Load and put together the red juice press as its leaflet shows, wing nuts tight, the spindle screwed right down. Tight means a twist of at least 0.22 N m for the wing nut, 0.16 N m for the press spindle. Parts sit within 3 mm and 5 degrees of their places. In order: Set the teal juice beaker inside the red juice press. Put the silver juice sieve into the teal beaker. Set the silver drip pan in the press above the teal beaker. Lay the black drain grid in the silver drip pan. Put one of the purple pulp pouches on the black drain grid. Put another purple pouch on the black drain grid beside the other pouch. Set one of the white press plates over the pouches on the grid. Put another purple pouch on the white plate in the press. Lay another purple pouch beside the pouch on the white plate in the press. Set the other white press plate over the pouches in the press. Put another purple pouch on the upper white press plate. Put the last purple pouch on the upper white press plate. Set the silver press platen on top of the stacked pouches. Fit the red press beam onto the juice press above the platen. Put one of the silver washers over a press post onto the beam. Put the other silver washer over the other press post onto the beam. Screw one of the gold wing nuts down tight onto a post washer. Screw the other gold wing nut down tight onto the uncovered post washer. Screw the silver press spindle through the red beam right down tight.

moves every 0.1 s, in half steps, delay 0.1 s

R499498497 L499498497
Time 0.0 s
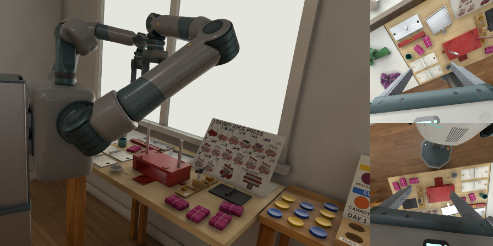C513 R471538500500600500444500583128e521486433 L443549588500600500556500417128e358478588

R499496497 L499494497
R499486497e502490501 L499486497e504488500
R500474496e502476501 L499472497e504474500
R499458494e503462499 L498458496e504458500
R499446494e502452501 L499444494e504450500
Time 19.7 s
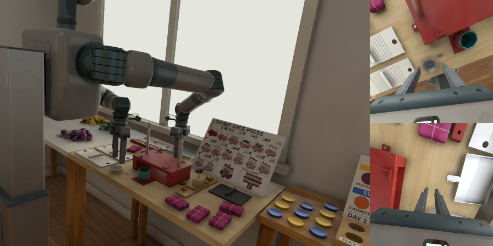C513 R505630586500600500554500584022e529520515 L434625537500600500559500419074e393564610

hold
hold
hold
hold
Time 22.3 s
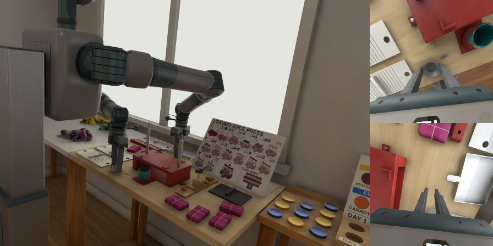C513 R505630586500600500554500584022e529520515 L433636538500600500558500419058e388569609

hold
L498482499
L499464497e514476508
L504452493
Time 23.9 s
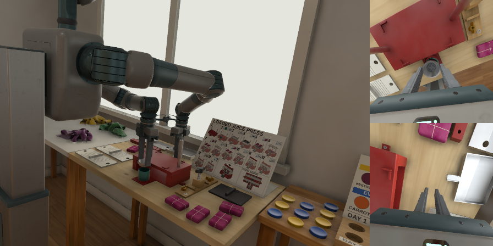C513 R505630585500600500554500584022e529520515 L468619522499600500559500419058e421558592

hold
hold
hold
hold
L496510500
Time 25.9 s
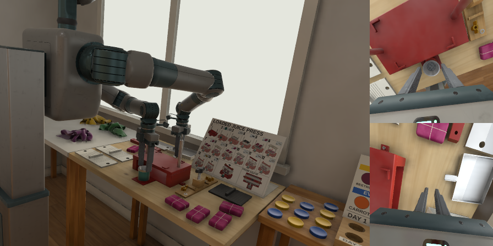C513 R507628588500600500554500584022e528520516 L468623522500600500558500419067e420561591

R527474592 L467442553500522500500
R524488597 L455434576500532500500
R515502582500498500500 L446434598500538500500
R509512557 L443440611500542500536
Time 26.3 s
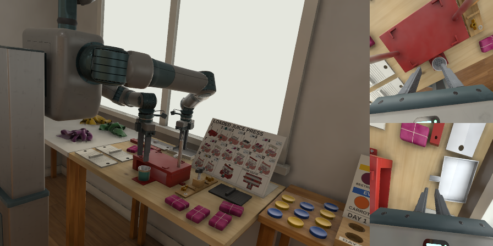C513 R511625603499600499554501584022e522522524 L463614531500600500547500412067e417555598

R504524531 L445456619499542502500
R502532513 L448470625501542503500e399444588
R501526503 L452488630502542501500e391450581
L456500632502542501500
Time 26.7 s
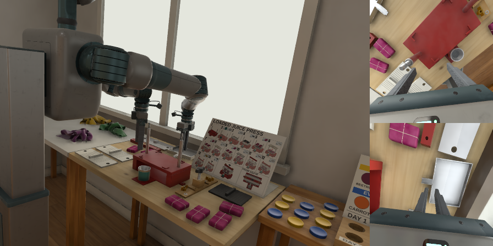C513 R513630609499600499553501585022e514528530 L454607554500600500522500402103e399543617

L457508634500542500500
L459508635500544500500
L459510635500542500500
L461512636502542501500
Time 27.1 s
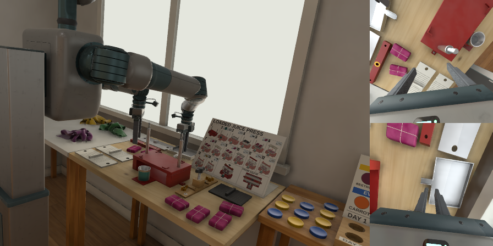C513 R512630609500600500553500585022e514529530 L448608573500600499500499400103e384539625

L466520634502538501500
L469526634503536499500
L473538631503532499500
L476548626503528499500
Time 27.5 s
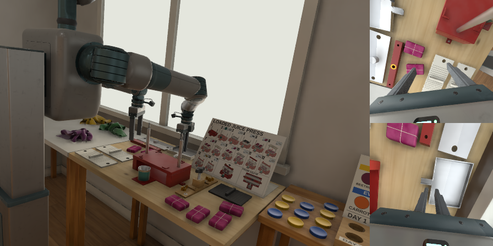C513 R512630609500600500553500585022e514529530 L443612596500600499479499402103e368536630

L478564611503522499500e457510501
L484576591501518498500e473518498
L489578556e487526494
L492570528e498532492
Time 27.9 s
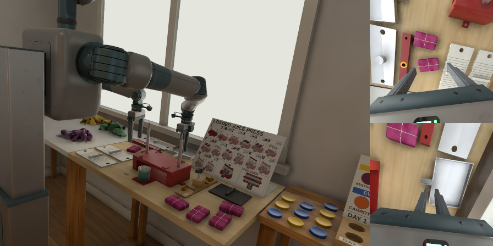C513 R512630609500600500553500585022e514528530 L440623614500600499466499406103e359537631

L497546508503502499500e504526493
R500498496 L500522500
hold
hold
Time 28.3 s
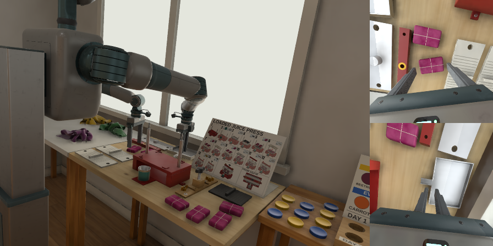C513 R512630609500600500553500585022e514529530 L439630616500600500465500406103e358541630

L499498497500500500500
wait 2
R500510496
R501524494
R501536494
R502536497
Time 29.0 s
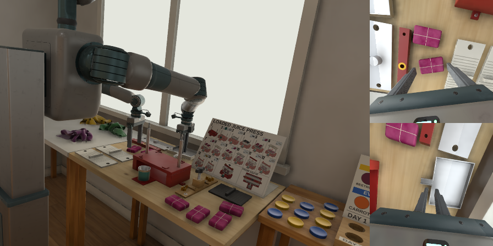C513 R513632608500600500553501585022e514530530 L439631616500600500465500406103e358541630

R499526497
hold
hold
R500498496501502498478
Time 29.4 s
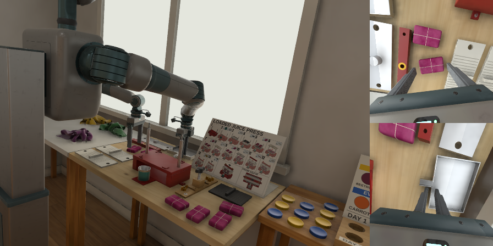C513 R513637609500600500553501585022e512534531 L439631616500600500465500406103e358541630

R500498496
hold
R502498497500500500500
hold
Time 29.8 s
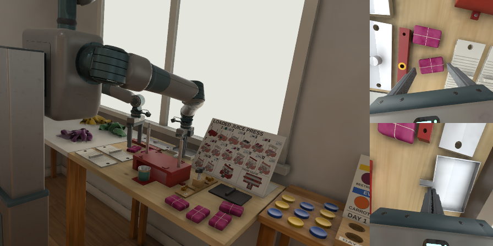C513 R513637608500600500553500584002e512533531 L439630616500600500465500406103e358541630

hold
hold
R499478497
R499460494
R493446489500502500500
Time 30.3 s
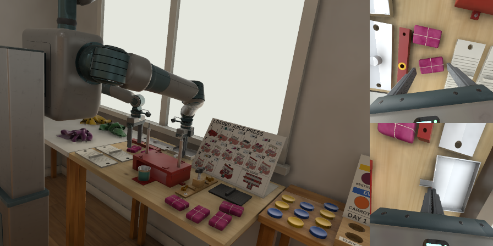C513 R513637608500600500553500585002e512533531 L439631616500600500465500406103e358541630

R487442475502504501500
R472438447502504501500
R462434420502506501500e562428449
R449434396
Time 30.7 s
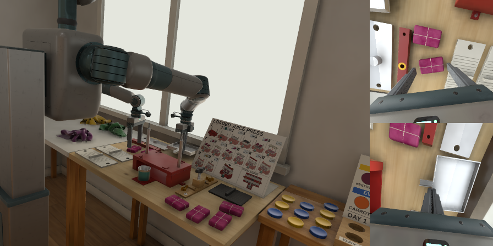C513 R511629605500600500555500584002e518526527 L439631616500600500465500406103e358541630

R447438380499506502500
R448444371
R456448367499504502500
R473448365499504502500
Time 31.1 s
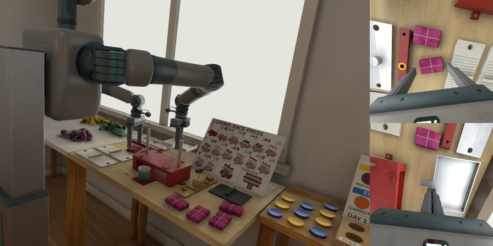C513 R503619588500600500557500582002e529513516 L439630616500600500465500406103e358541630

R488446363499504502500
R498450362499504502500e552456401
R498460360500504500500e546462399
R479476362500506500500e537472414
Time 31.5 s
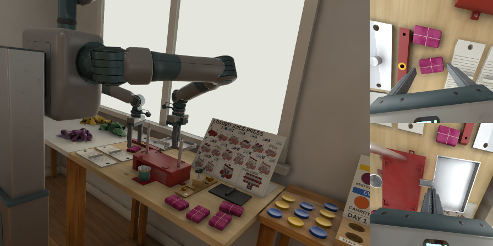C513 R500611566500600500559500581002e538504500 L439630616500600500465500406103e358541630

R456492367
R435502373497506501500
R423510377
R424512392499504502500e507520481
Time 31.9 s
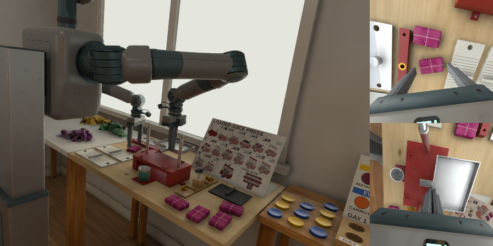C513 R493609542500600500562500579002e544502486 L439630616500600500465500406103e358540630

R429514409500504500500
R451520439
R470526465
R486522484
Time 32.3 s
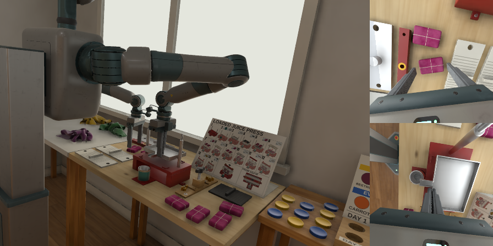C513 R483611529500600500563500578002e545505486 L439630616500600500465500406103e358541630

hold
R498502496502500501500
hold
hold
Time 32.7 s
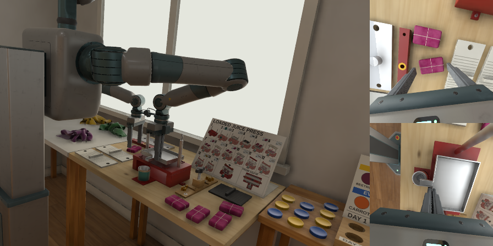C513 R482614527500600499563501577002e544508486 L439631616500600500465500406103e358541630

hold
R497506501503500499500
R496514502
R496520502
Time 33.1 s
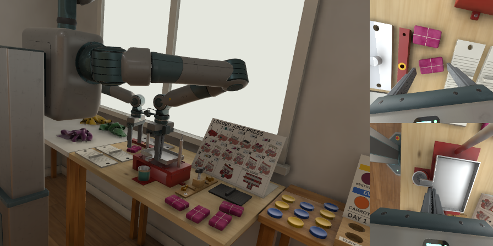C513 R482614527500600500563500577002e545508486 L439630616500600500465500406103e358541630

R497518501
R498512499
hold
hold
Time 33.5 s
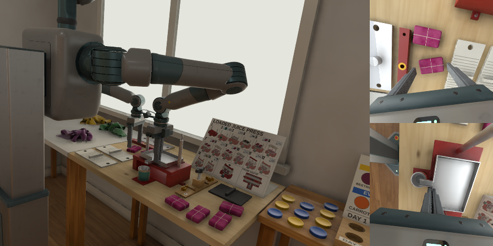C513 R481618527500600500563500577002e544511486 L439631616500600500465500406103e358541630

hold
R498498499
R498500499500500500511
hold
R498500499
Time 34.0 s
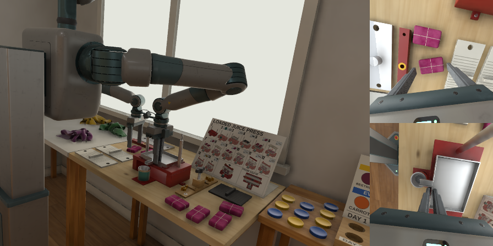C513 R481618527500600500563500577013e544512486 L439630616500600500465500406103e358541630

hold
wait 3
R499480497
R500460496e500464496
R507450493501506498500
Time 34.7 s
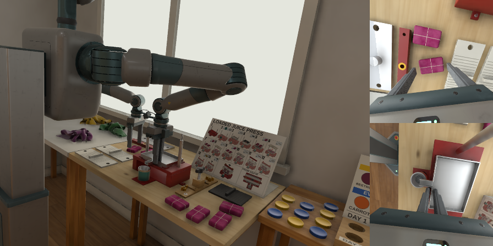C513 R481618527500600500563500577013e544511486 L439631616500600500465500406103e358541630

R515450483500514500500
R532446471500526500500
R550440458500536500500
R567438450500544500500
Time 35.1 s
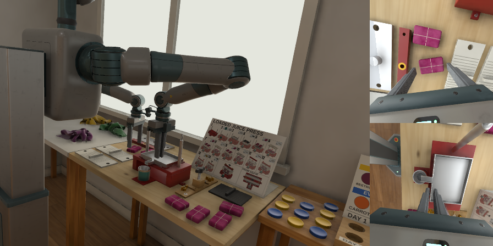C513 R484610526500600500568500573013e546505481 L439631616500600500465500406103e358541630

R579440445500548500500e517460370
R589448447500550500500
R597456450500550500520
R610468455498550499500e502512360
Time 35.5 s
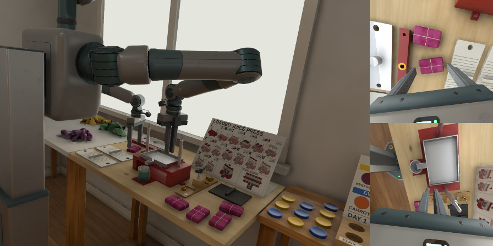C513 R496600517500600501585500553013e549498460 L439630616500600500465500406103e358541630

R621480460498550499500
R631492463498550499500
R636502467498550499500
R636510474499550497500
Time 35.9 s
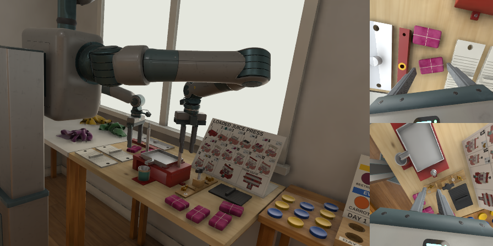C513 R515596511500600500596500527033e549501437 L439630616500600500465500406103e358541630

R633518479499550497500
R626526486501550498500e495512474
R620534489501550498500
R614550495499550497500
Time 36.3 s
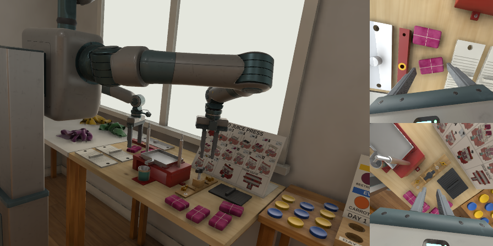C513 R538599507499600500600501498033e547504426 L439630616500600500465500406103e358541630

R605564502499550497500
R594584504499550497500
R585594508501550498500
R569594507501550498500
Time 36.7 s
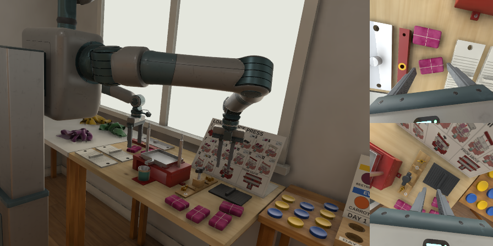C513 R556609506499600500595501470033e548507429 L439630616500600500465500406103e358541630

R551582508501548498500e509530550 L498498499
R532558506499542497500
R516536505499532497500
R503532502501520498500
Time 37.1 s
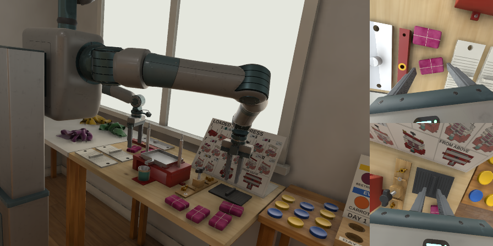C513 R566623507499600500583501445033e549513436 L440631616500600500465500406103e358541630

R499536502501510498500
R498530499
R498518499
hold
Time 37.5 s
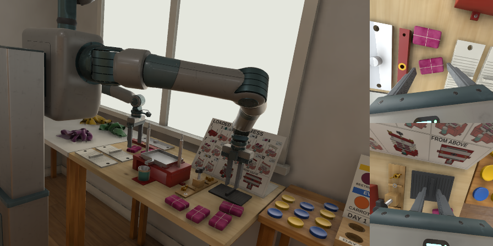C513 R567629508500600500578500438033e549515438 L439630616500600500465500406103e358541630

hold
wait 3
R494496501
hold
hold
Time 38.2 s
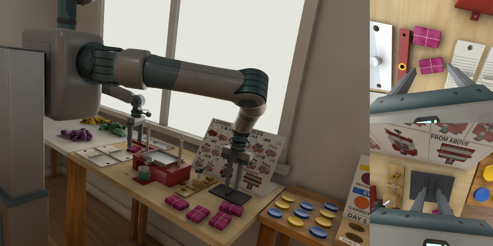C513 R567630508500600500578500438033e549516438 L439630616500600500465500406103e358541630

hold
hold
R497510501
R497522501
R498534499
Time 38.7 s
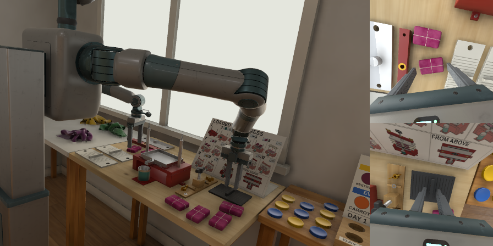C513 R567631508500600500578500438033e549516439 L439630616500600500465500406103e358541630

R498534499
R498524499
hold
hold
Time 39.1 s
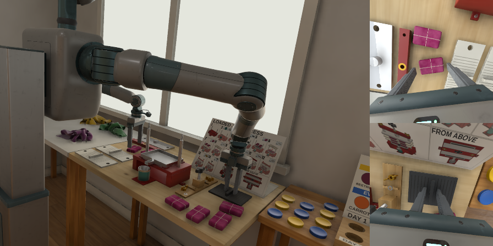C513 R567636508500600500578500438033e549518441 L440630616500600500465500406103e358541630

R497498501500500500466
hold
hold
hold
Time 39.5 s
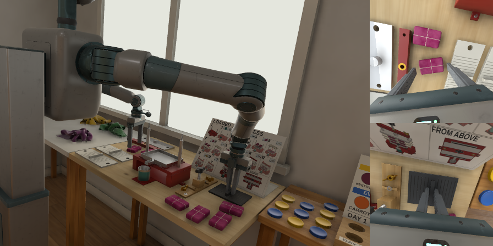C513 R567637508500600500578500438011e549519441 L439630616500600500465500406103e358541630

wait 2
R497478498
R497458501
R499444509
R498440522
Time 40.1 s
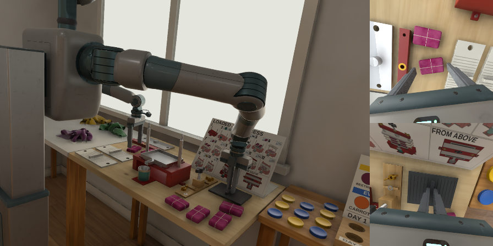C513 R567634508500600500578500438011e549518440 L440631616500600500465500406103e358541630

R494430548e505468534
R490418574
R479412595
R465412603
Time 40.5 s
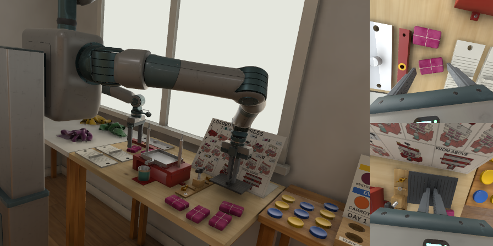C513 R567624514500600500578500438011e550513443 L439630616500600500465500406103e358541630

R442426605
R421442601
R402458594e495478588
R388470586e492480589
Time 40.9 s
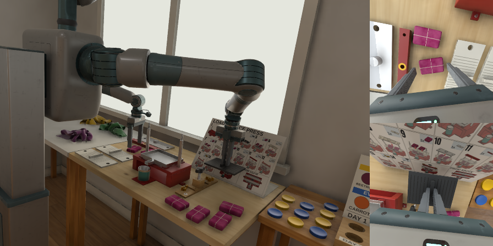C513 R559611532500600500578500438011e550508455 L439630616500600500465500406103e358541630

R379478578
R373482572
R369480567
R368476562500502500500e479486591
